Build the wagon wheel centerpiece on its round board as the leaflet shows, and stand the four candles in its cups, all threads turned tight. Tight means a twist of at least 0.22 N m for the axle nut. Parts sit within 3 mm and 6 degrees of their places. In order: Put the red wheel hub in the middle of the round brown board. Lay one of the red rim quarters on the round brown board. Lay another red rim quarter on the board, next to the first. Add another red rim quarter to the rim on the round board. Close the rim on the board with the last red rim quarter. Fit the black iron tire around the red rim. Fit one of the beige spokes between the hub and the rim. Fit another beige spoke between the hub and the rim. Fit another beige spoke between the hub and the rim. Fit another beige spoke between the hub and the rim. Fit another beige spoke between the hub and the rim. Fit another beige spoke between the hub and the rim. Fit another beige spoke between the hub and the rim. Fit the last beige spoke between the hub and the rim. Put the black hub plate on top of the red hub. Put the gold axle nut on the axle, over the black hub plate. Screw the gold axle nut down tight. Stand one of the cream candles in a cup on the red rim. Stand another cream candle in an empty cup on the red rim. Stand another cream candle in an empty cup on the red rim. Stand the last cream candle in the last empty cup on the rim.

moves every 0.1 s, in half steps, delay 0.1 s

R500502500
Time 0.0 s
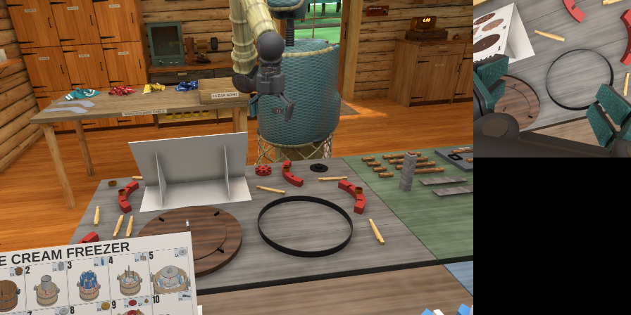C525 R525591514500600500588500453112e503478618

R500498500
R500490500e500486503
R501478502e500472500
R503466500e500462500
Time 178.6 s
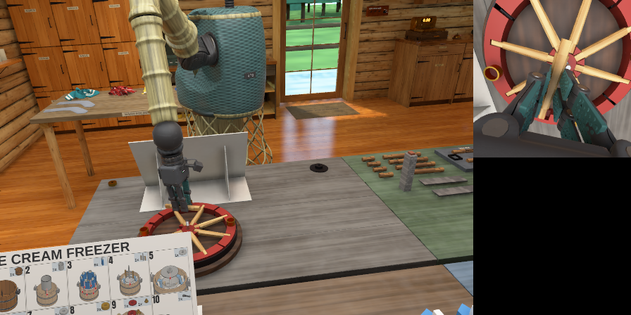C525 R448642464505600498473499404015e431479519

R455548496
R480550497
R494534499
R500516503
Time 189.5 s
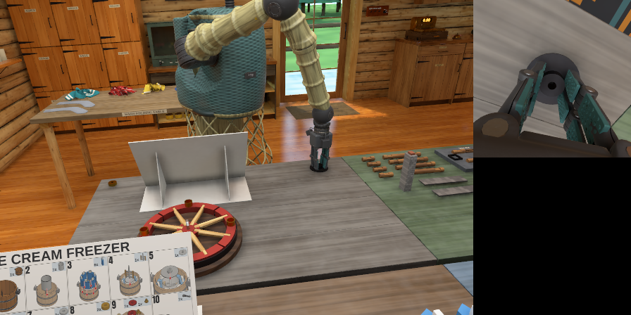C525 R584667573500600500597500525030e537503544

R477450462501504502500
R464452437500510500500
R451454412500518500500e410462447
R442456399500526500500e395464440
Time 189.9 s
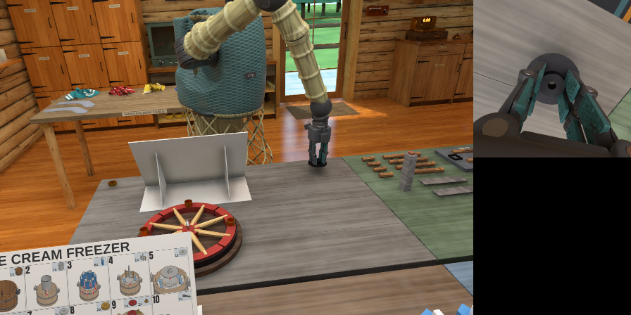C525 R579657565500600499598500522030e526495538

R431458394500534500500e394464448
R426462398500538500500e397464461
R423468403501540502500e399468467
R418474406501540502500e403472471
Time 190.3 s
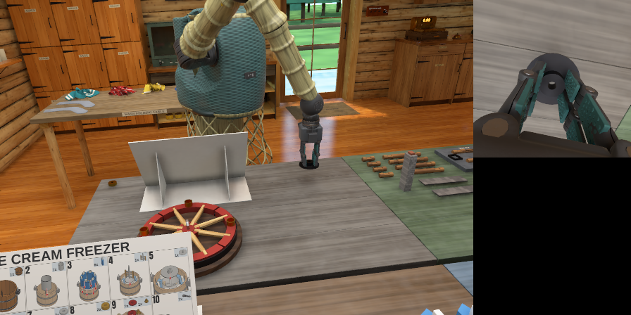C525 R565647542501600500600499498030e503488527

R409482408498538501500e404474476
R401486411498538501500e404478480
R397494419498540501500e409482484
R395496423498540501500e409486487
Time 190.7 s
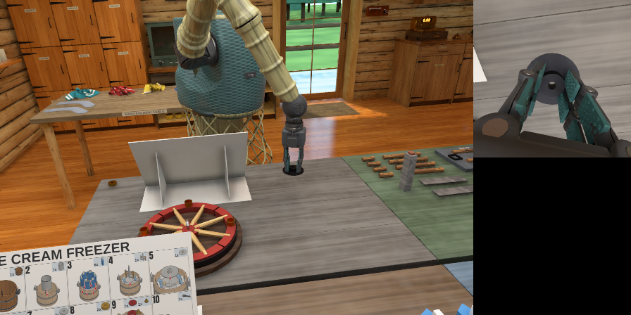C525 R545642522501600500595499468030e482483520

R395500426500538500500e410490488
R393500424500540500500e410492491
R393500424500540503500e410496491
R393500424500538503500e409500494
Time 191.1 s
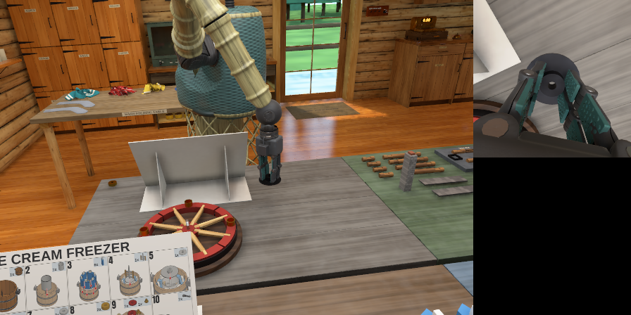C525 R521642505501600500581499441030e461481517

R393500424498538501500e410502498
R393502424498540501500e411506500
R393500424498540501500e411508503
R393500424498538501500e415510505
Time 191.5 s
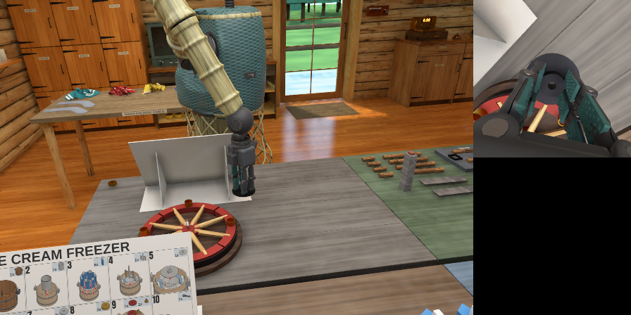C525 R500642490501600500562499422030e440483516

R393500424498536501500e417514505
R395498423500534500500e419516507
R398500428500528500500e424520508
R405502433500520503500e431524508
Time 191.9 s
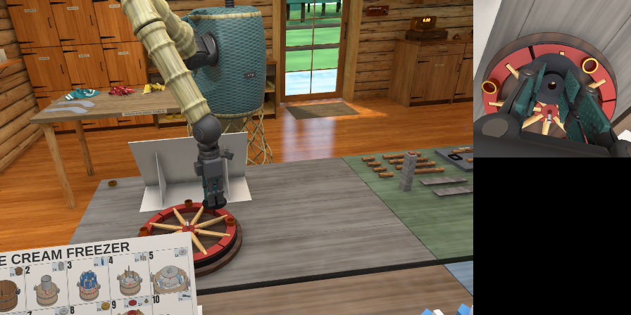C525 R473642471501600500535500406030e420487517

R427508447e449524505
R450512462498504501500e468522501
R476512480e486512498
R494508495
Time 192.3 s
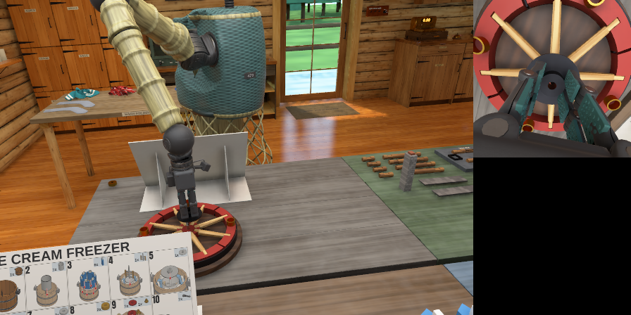C525 R455644459501600501525500403030e408493517

hold
R501500502
hold
hold
